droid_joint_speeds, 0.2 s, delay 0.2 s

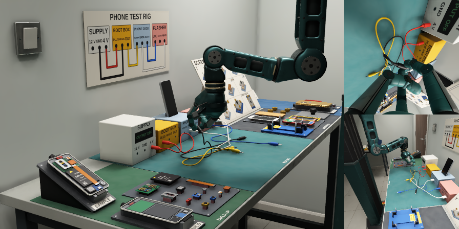R joints -32 -8 110 3 -104 60, 364 94 103, 53 -28 -80, 72 -36 60, 23, tips 0 30 106, 13 7 154, -12 7 154. Torso joints 819. Base. Camera -381 1265 454, 57 -79 -22, -81 -59 -1

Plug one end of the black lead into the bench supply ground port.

[-0.09, 0.64, -0.97, 0.12, 0.11, -0.59, 0.87, 0.000, 0.000, 0.000, 0.000, 0.000, 0.000, 0.000, 0.000, 0.000, 0.000, 0.000, 0.000, 0.00]
